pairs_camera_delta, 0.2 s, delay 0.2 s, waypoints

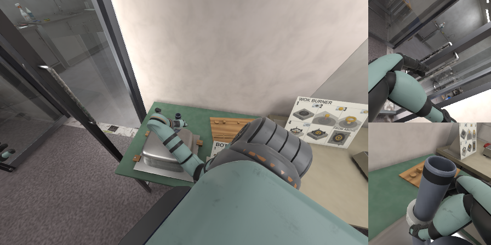R -34 15 715, -7 18 98, 99 -10 9, 45, tips 14 12 104, 18 69 105, 4 69 105. L -453 67 307, 32 -78 54, 91 8 -41, 81, tips 13 10 103, 18 -89 104, 3 -89 105. Base. Head -46 49. Camera 784, 1 -65 -76

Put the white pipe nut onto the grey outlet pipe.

R: position x=-1 y=+2 z=+2 rotation rx=+0.1 ry=-0.6 rz=-0.2 grip=+5 thumb thumb_x=+0 thumb_y=-3 thumb_z=+0 index index_x=+0 index_y=+3 index_z=+0 middle middle_x=+0 middle_y=+3 middle_z=+0 | L: position x=-1 y=+0 z=+0 | base forward=+0 left=+0 turn_left=+0.0 | head pan=+0.1 tilt=+0.0
